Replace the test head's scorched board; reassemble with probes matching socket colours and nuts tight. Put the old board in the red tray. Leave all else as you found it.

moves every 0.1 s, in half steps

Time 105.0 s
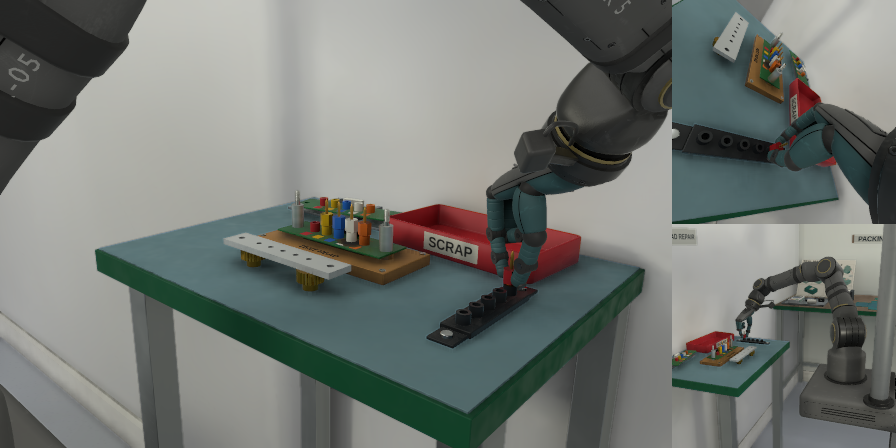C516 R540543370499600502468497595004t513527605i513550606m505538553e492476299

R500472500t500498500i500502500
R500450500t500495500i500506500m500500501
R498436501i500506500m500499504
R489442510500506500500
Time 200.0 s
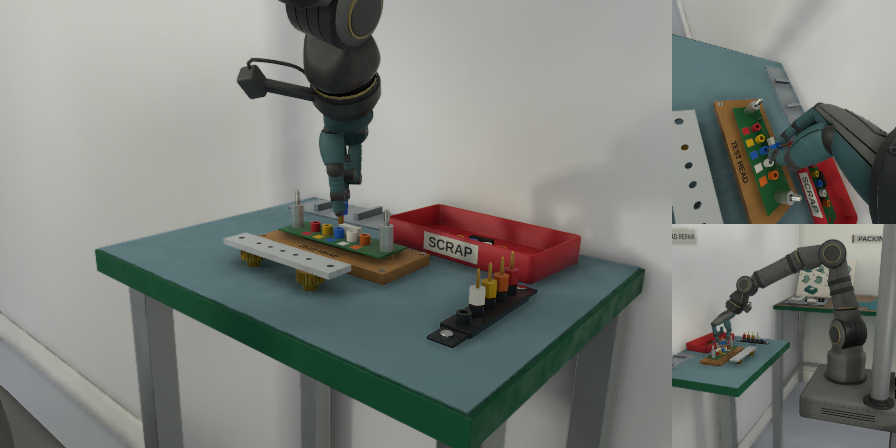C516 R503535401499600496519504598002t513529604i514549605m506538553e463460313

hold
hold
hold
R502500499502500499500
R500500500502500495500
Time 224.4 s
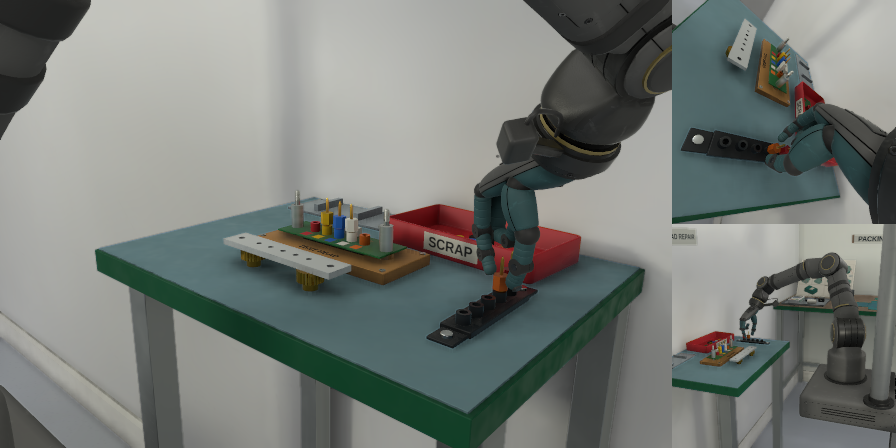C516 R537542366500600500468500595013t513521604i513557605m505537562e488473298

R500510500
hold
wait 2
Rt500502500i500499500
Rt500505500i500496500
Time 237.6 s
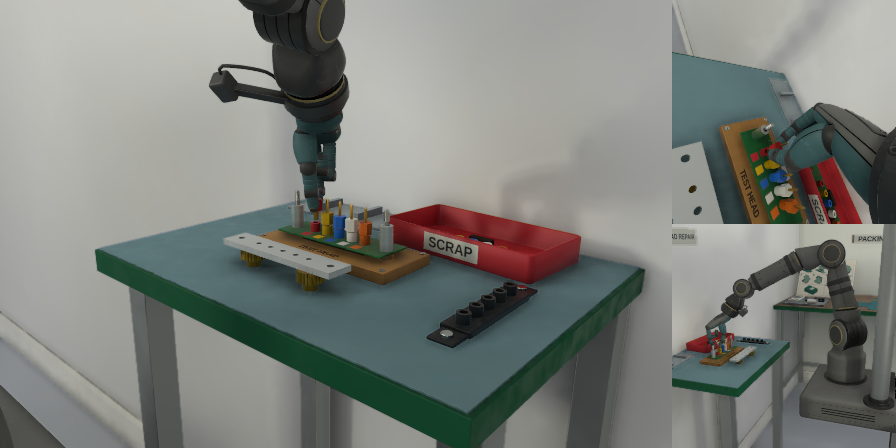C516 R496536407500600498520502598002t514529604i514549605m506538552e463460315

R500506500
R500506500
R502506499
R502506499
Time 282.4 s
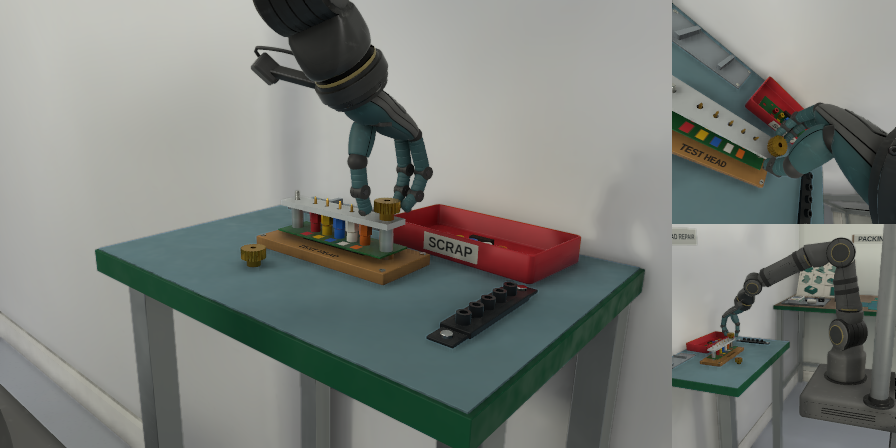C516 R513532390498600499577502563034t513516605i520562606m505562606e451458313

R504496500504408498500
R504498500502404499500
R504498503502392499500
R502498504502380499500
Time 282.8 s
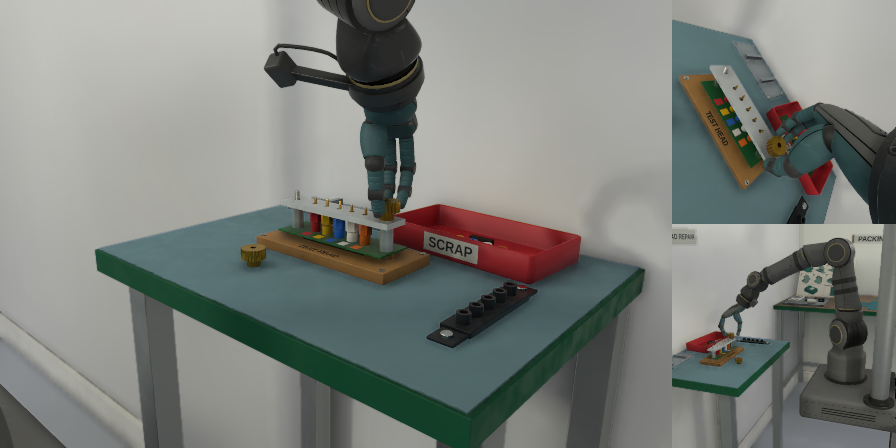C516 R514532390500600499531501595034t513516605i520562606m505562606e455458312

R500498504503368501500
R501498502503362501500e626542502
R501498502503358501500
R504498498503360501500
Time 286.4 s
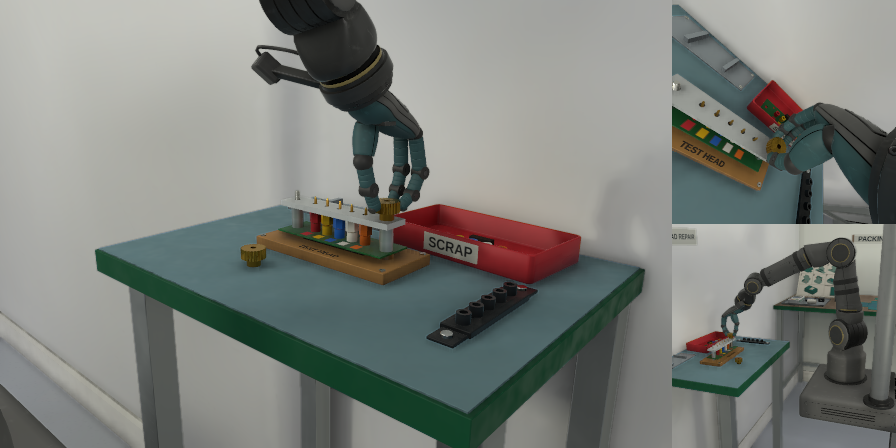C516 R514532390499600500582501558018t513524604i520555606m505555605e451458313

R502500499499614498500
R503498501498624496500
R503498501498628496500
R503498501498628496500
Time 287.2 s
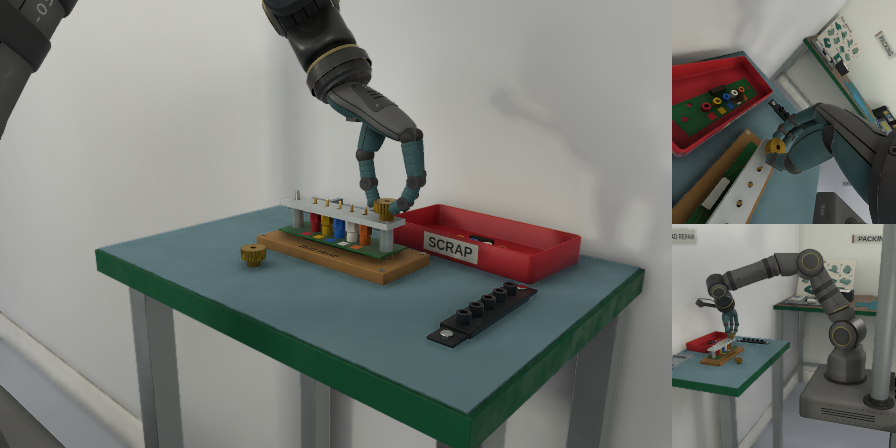C516 R514532390499600501576501434018t513523605i521554606m505554605e473469332

R502500499497542499500
hold
hold
hold
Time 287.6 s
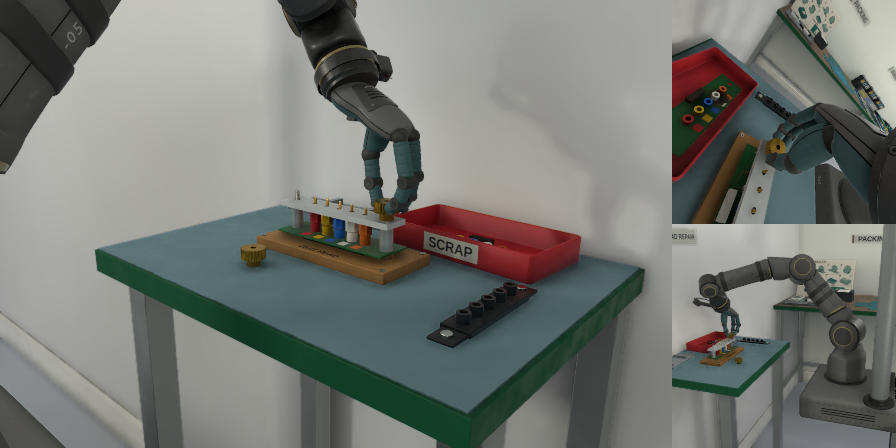C516 R514532390500600500556500417018t513523605i521553605m505554605e475472336

R502498499500494500500t502511497i498494498m500495498
R502498499500484500500t501504499i499498499m500498499
R502498499500452500500t500499500i500501500m500501500
R502498499500418500500t500499500i501501500
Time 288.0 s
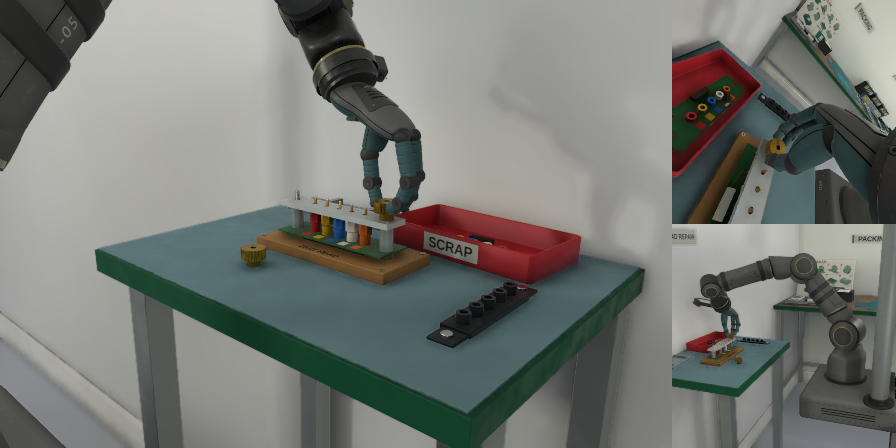C516 R514532390500600500563500422021t513522605i521555605m505555605e474471334

R502498499500386500500t500499500i500502500m500502500e452444421
R499498498500368500500t500498500i500503500m500502500
R499498498500360500500t499495500i500507500m500506500
R499500498500360500500t499494500i500506500
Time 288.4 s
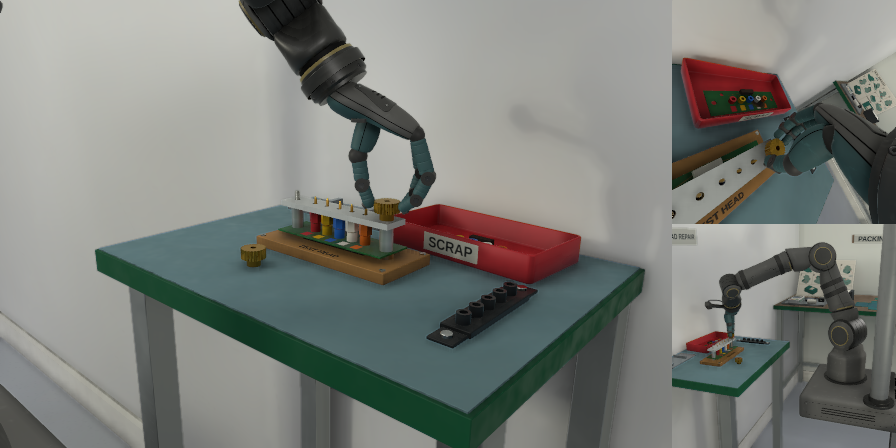C516 R514532390500600500596501472025t514519605i521557605m505557605e464461320

R499500498500372500500t499497500
R499500498500386500500i499501500
R502498499502396499500t500501500
R504498500502404499500
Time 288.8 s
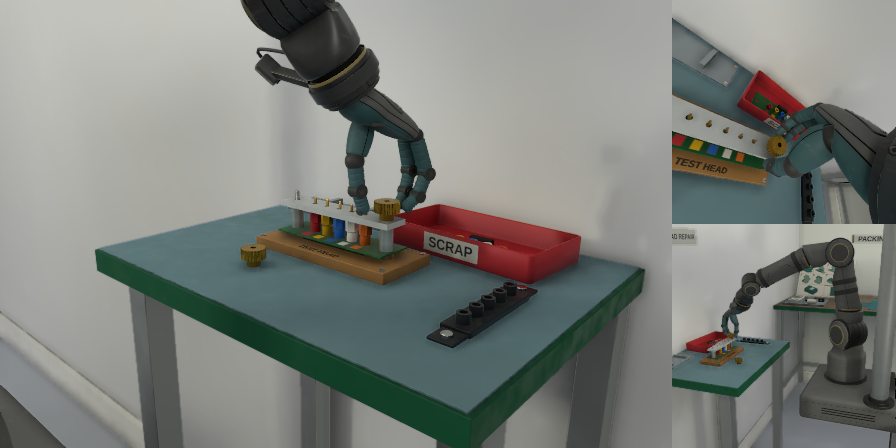C516 R513532390499600499586502551034t513516605i520562605m505562605e452458313

R505498502502408499500
R505498502502408499500
R504498503502398499500
R501496502503388501500
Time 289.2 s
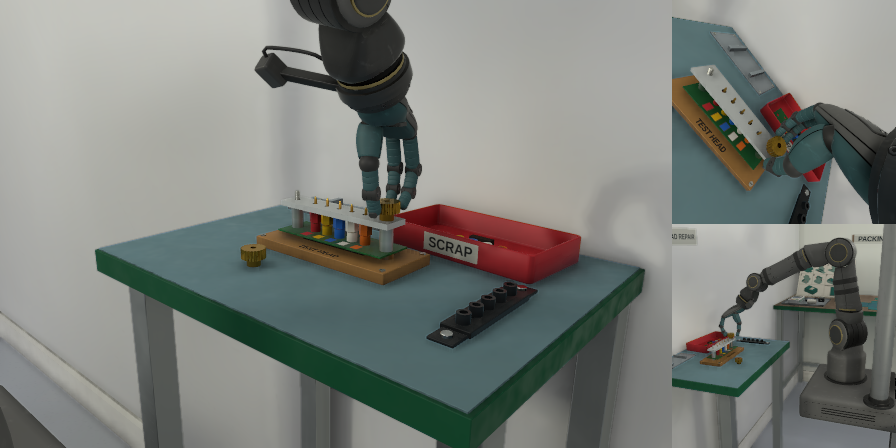C516 R514532390500600499548501588033t513516605i520562605m505562605e454458312

R501498502503376501500
R501498502503366501500e619532497
R501498502503358501500
R503498501503356501500
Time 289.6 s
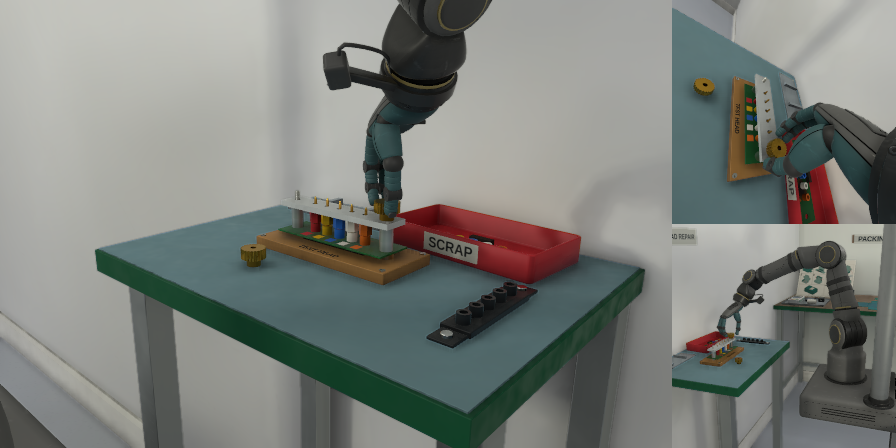C516 R514531390500600499475501597033t513516605i520562605m505562605e471462312

R502498499503362501500
R502500499500370500500
R501502497500402500500
R502502499498442501500
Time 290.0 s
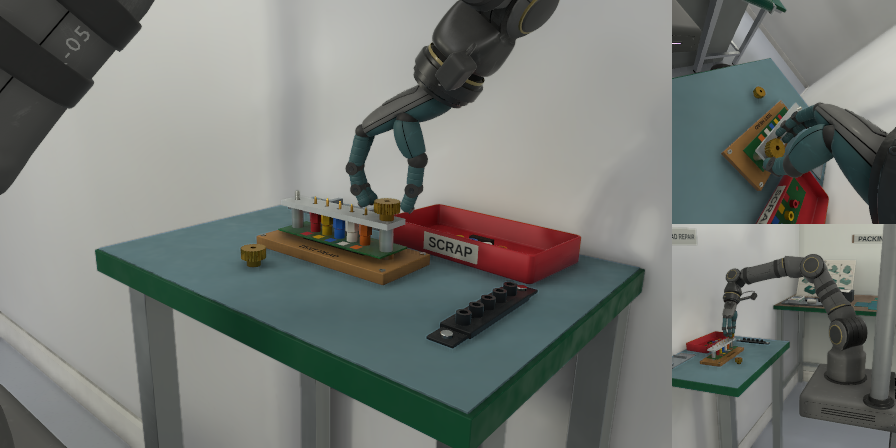C516 R514531390500600500415500553033t513516605i520562605m505562605e489475318

hold
hold
R500498500500500500500
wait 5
Rt500504500i500496500m500497500
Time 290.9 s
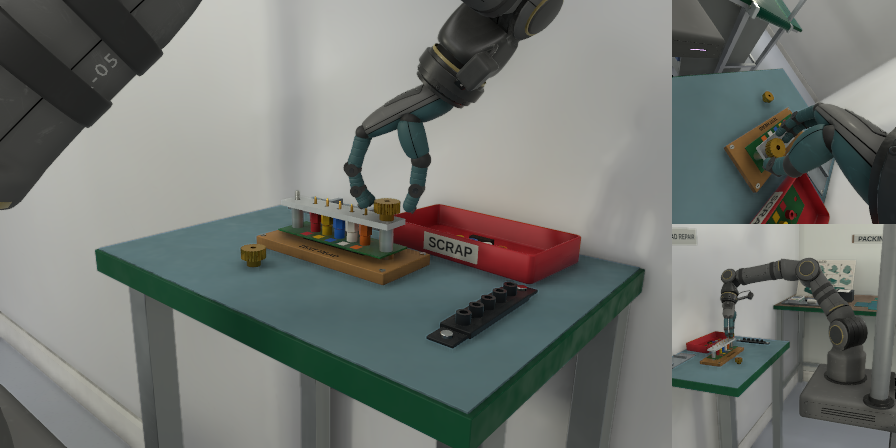C516 R514531390500600500410500544033t513516605i520562605m505562605e491477320

Rt500506500i500494500m500495500
Rt500506500m500495500
Rt500505500i500494500m500495500
Rt500505500i500494500m500495500
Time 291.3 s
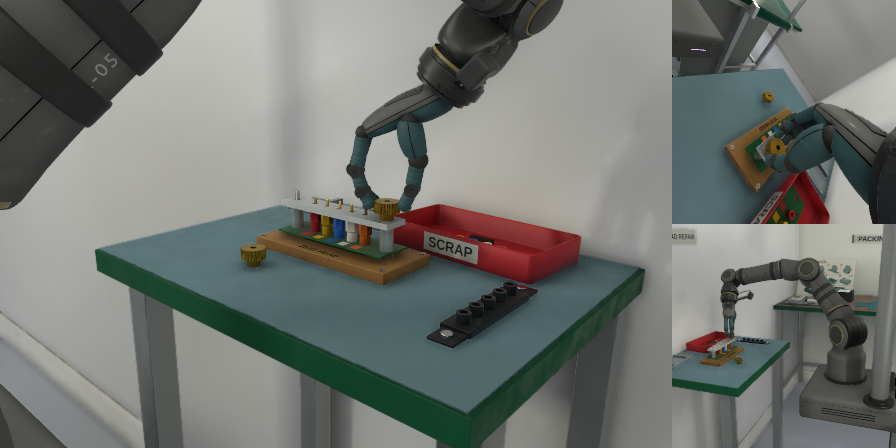C516 R514531390500600500410500544022t513522605i520556606m505557605e491477320

Rt500501500i500499500m500499500
R500500500t501512496i499494498m500495498
Rt502523491i498489496m499490495
R500500500500508500500t503530487i498485494m499487493
R498498501500536500500t503528488m499487494
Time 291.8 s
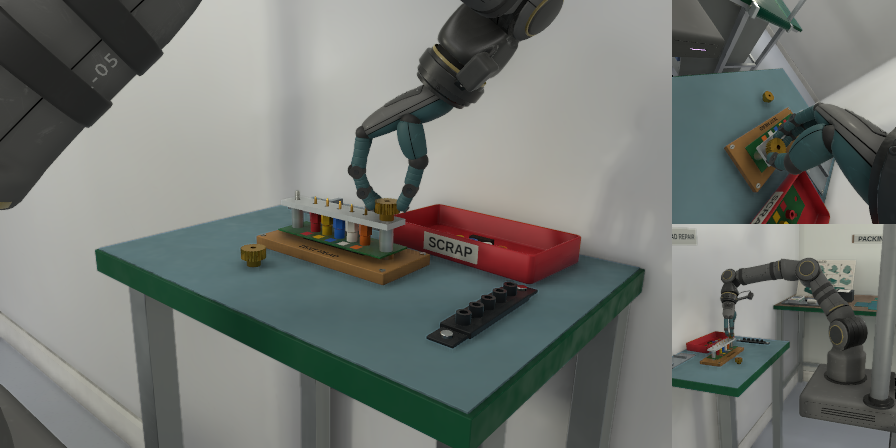C516 R514532390500600500411500545018t513524604i520554605m505554605e491477320

R498498501500570500500t503528488
R498498501500604500500t504529488
R498498501500626500500
R500498500500638500500
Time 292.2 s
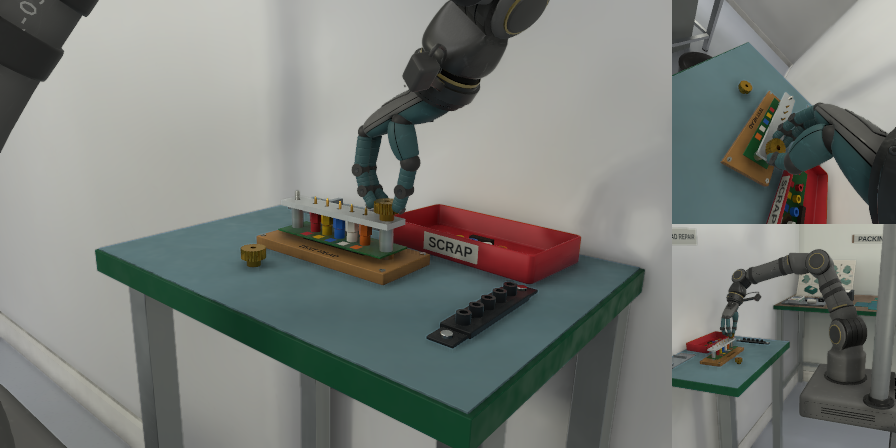C516 R514532390500600500443500582017t512524604i521553605m504554604e481467313

R500500500500642500500
R500500500500640500500
R501500497500636500500
R501498497500620500500
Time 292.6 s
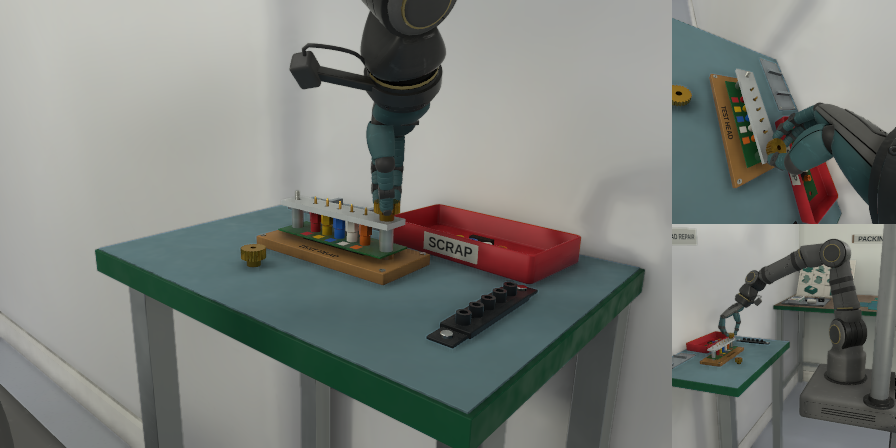C516 R514532390499600499521501598017t511524604i521553605m504555604e459459312

R501498497500606500500
R502498499501592497500
R502500499501584497500t506527488i496485495m500485494
R502498499501576497500
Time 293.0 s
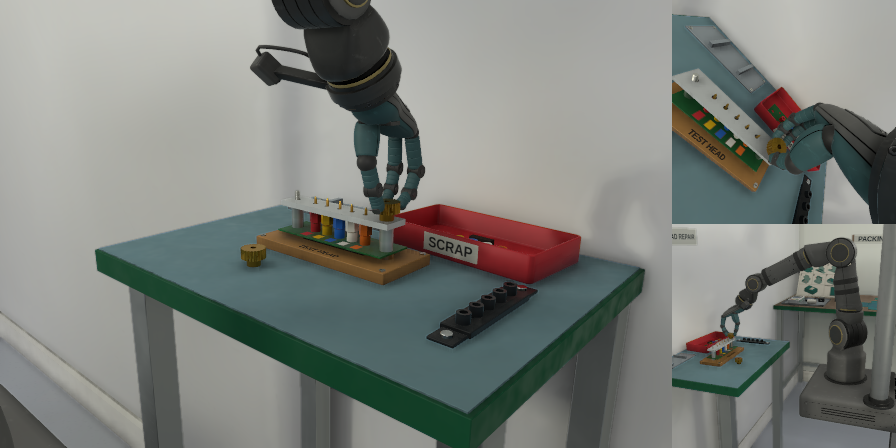C516 R513532390499600500571501571017t510525604i521554605m505556605e451458312

R502498499499568498500
R504498498499560498500
R504498498499556498500t508527488i497484494
R505498497499550498500
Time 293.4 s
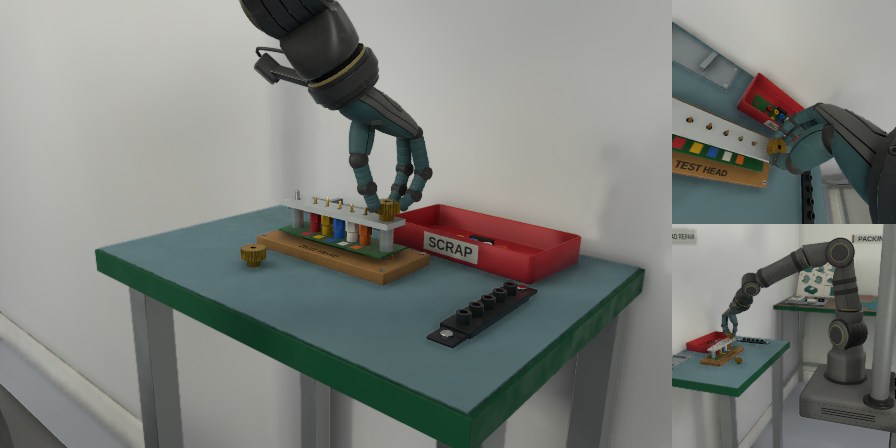C516 R513532390500600500591500541017t509525604i521554605m505556605e453458313

R505498497500538500500
R504498496500528500500t510527488
R503498496500522500500
R503498496497522499500
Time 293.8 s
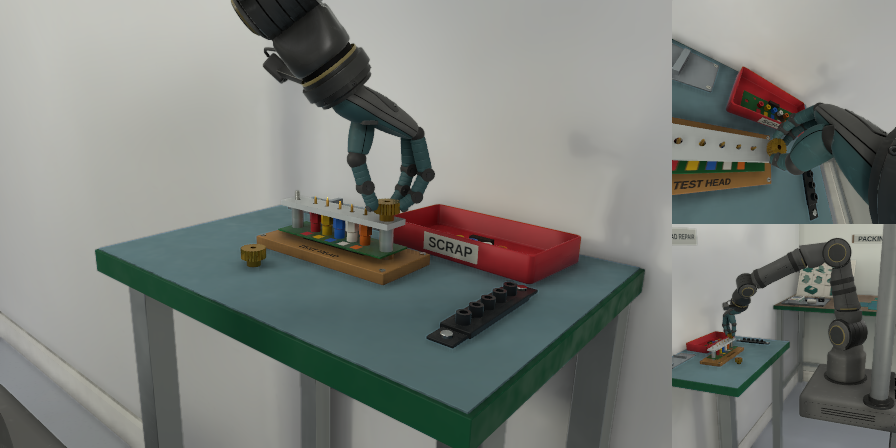C516 R513532390500600501597500524017t509525604i521553605m505556605e455458315

R502500499500498500500t512528488
hold
hold
hold
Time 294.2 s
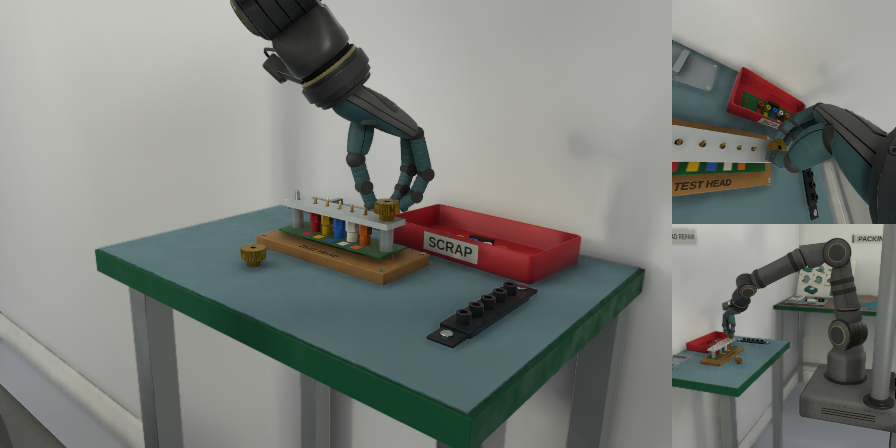C516 R513532391500600501597500525016t517526604i521553605m505556605e455458315

Rt503526488m500484493
hold
Rt495520491i497486494m500483492
Rt493518491i498488495m499486494
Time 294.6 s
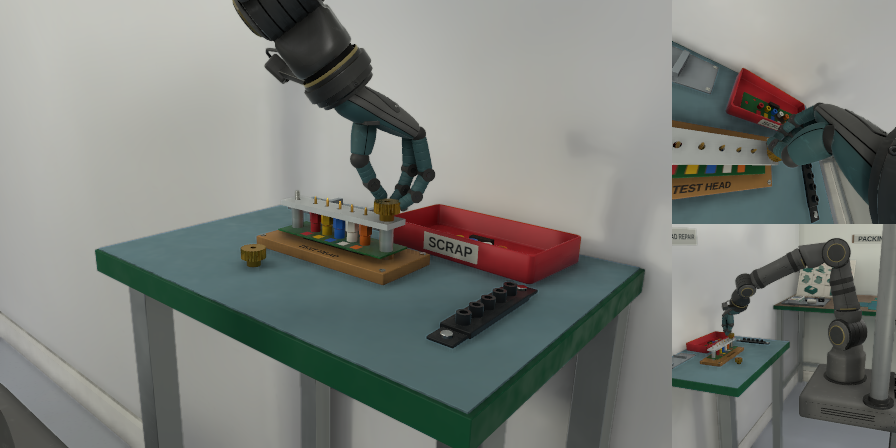C516 R514532391500600501597500525002t525538600i520550604m506554605e456459315

Rt494512494i498490496
Rt494504498i499495498m499492497
Rt492487504i500506500m501502499
Rt490476506i500512501m501509501
Rt489473506i500513501m501510501
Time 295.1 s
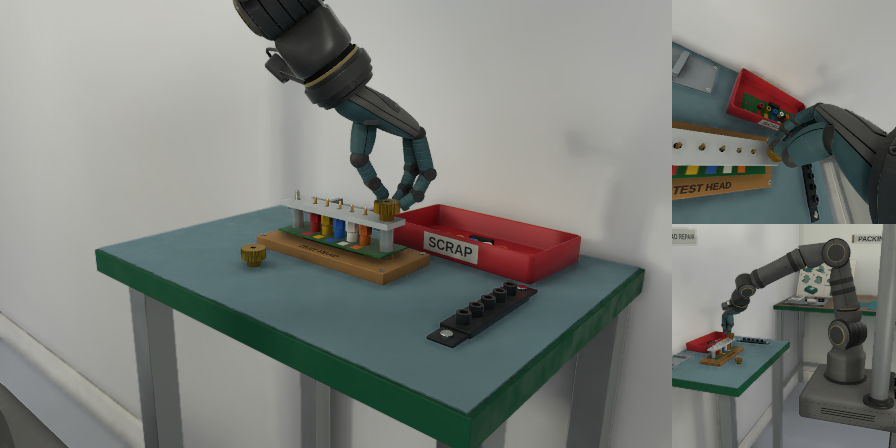C516 R514531391500600501597500525008t524536600i520555604m505557605e456458315

R499488494t487472505
R499472498500498500500t490484500i500503500m500503500
R492456502500490500500t497497500
R483456502500482500500t500503500m500499500
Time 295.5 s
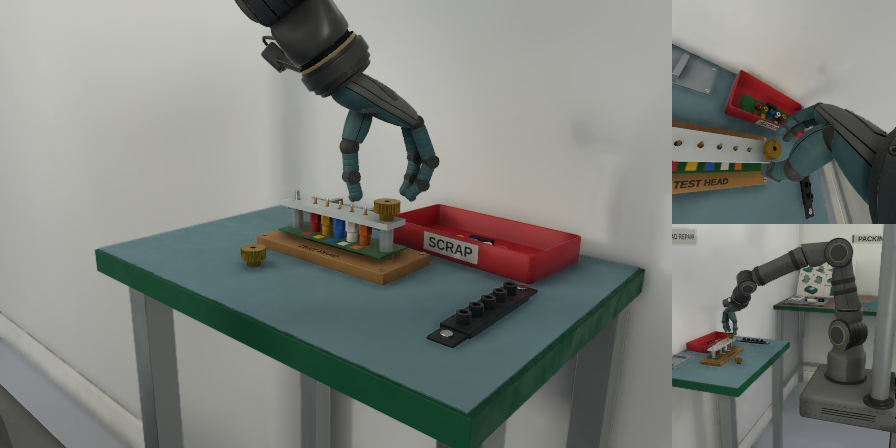C516 R513528390500600501597500526041t511510604i520564605m505564605e453458314

R472474503500470500500t502505500
R463496503500460500500
R456514502500452500500
R452520502500450500500
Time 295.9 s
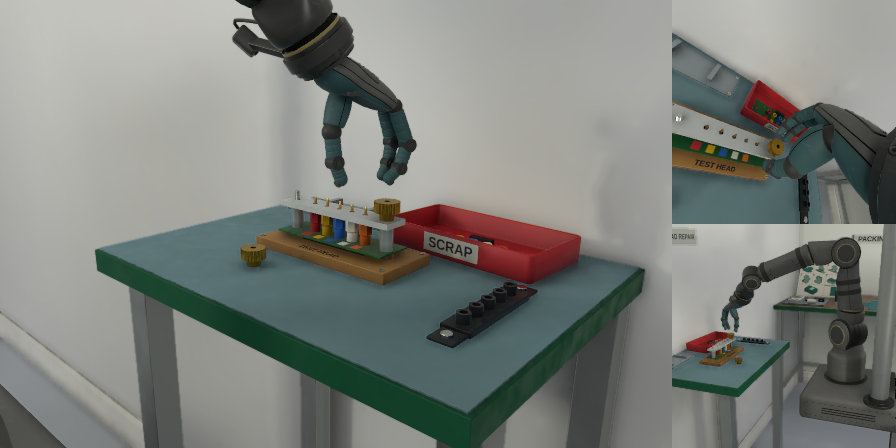C516 R507526391500600501589500545036t513515604i520564605m505563606e445457312

R452522502500450500500
R452522502500450500500
R454522503500450500500
R454522503500450500500
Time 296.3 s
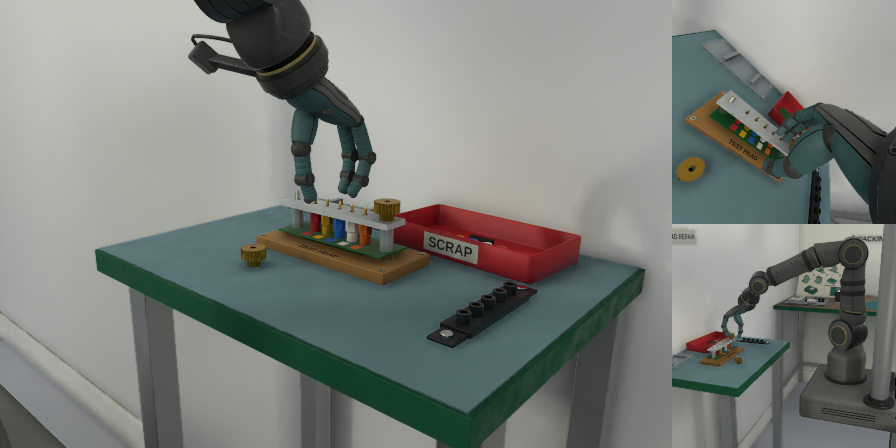C516 R499529391500600501572499569036t513515604i520564605m505563606e440458309

R453522503498450501500
R453522503498450501500
R453522503500450500500
R452524502500450500500
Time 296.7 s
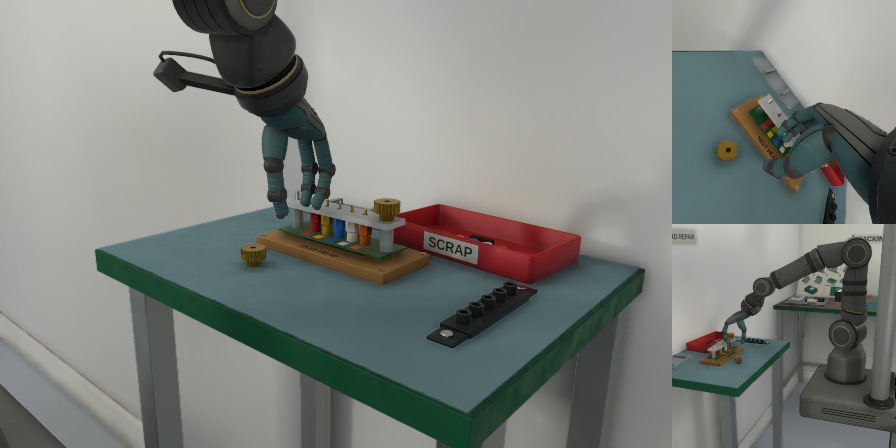C516 R490533392500600500549500587036t513515604i520564605m505563606e441457306

R452522502500448500500
R454522503500450500500
R461524502500456500500
R470524502500468500500
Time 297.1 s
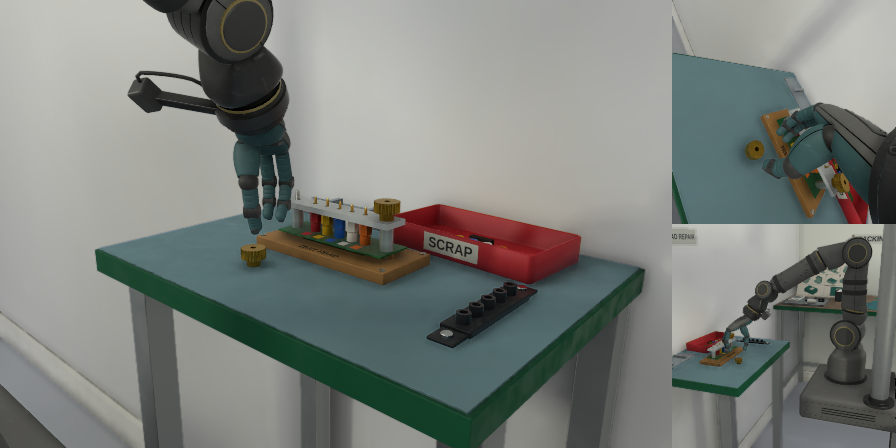C516 R482537392500600500523500597036t513515604i520564605m505563606e443457305

R483518502500480500500
hold
R500502500
hold
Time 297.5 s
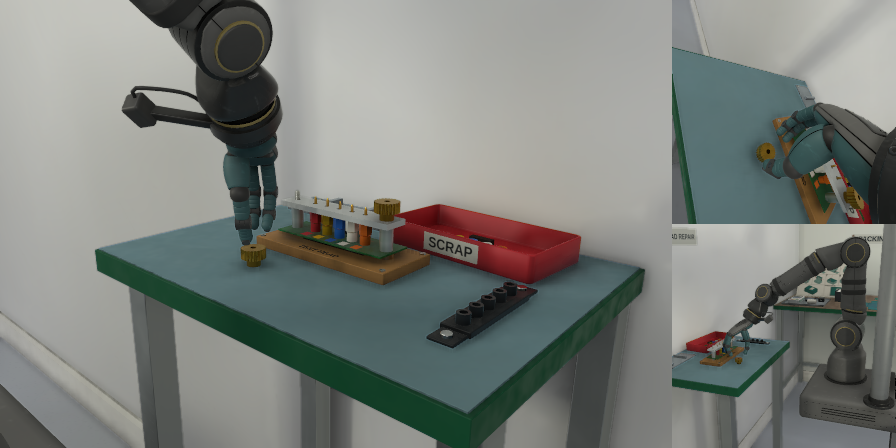C516 R480539392500600500514500599036t513515604i520564605m505563606e444457306

hold
R499512498498500501500
R499524498
R499532498
R501528497
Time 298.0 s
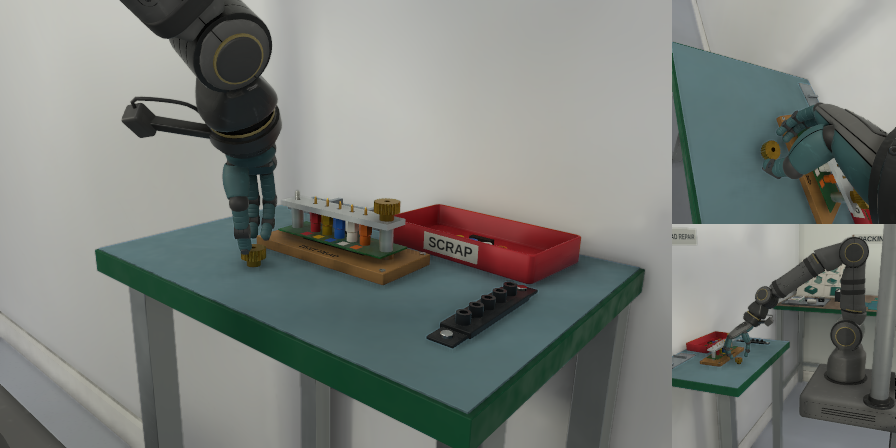C516 R480542392500600500514500599036t513515604i520564605m505563606e445457307

R501518497
hold
R500504500
hold
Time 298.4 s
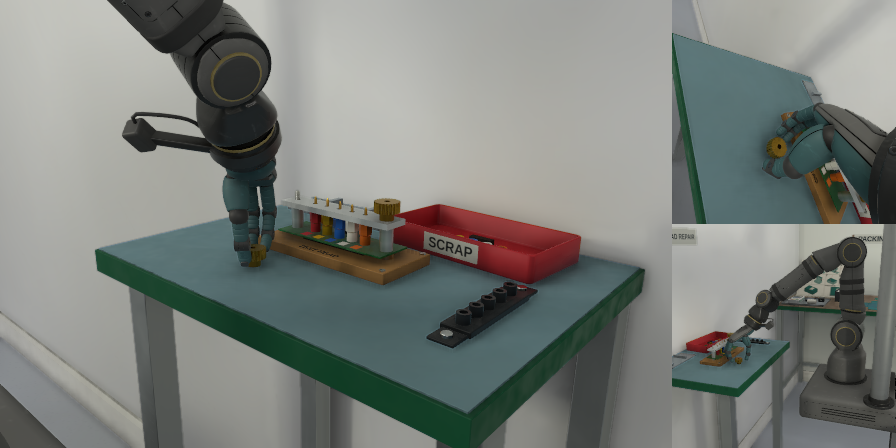C516 R480545392500600500514500599036t513515604i520564605m505563606e446457307

hold
hold
Rt500504500i500496500m500494500
hold
Rt500504500i500496500m500494499
